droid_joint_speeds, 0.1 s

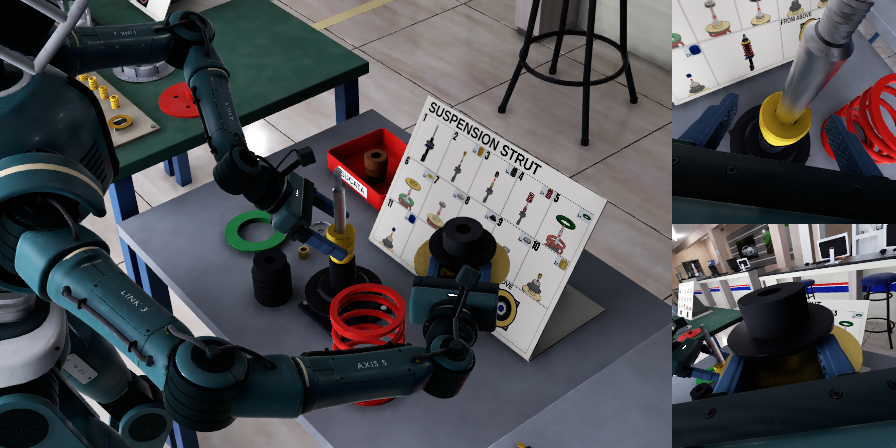R joints 70 62 -86 68 7 57 -109, 590 -300 1084, 47 88 0, 88 -47 0, 54. L joints 76 24 -107 109 16 -66 -89, 500 2 917, 73 -24 -64, -32 -95 0, 90. Torso joints 446. Base. Camera 148 -1304 2022, 20 75 -63, 96 -29 -4

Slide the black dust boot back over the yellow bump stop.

[0.00, 0.00, 0.00, 0.00, 0.00, 0.00, 0.00, 0.62, 0.03, 0.18, -0.01, 0.55, -0.06, -0.36, 0.10, 0.18, 0.000, 0.000, 0.000, 0.00]
